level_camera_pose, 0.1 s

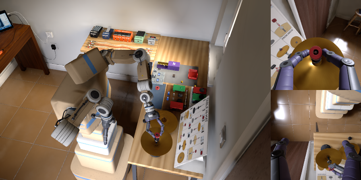R -162 1134 663, 0 100 0, 26 0 97, 126, tips 0 -74 146, 0 74 147. L 107 1258 707, 25 64 -73, -94 0 -33, 26, tips 0 21 146, 0 -21 146. Base. Camera 1467, -1 76 64, 100 2 0
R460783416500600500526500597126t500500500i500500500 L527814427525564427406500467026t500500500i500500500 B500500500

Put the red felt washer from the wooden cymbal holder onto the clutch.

L527816427526564427406500467011t500497499i500505499
